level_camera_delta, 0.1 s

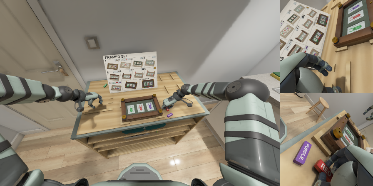R 197 587 382, -1 100 0, -98 -1 -17, 5, tips 15 26 90, 15 51 91, 5 37 61, -8 34 54. L -268 478 344, 0 100 -1, -57 -1 -82, 34, tips 13 -16 105, 20 -62 106, 5 -62 106, -8 -34 55. Base. Head 0 47. Camera 1450, 0 74 68, 100 0 0

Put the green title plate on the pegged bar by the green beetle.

R498466500500507500495t501506497i501494497m500500498r500500499 L500500500500500500501t500500500m500500500r500500500 B500500500
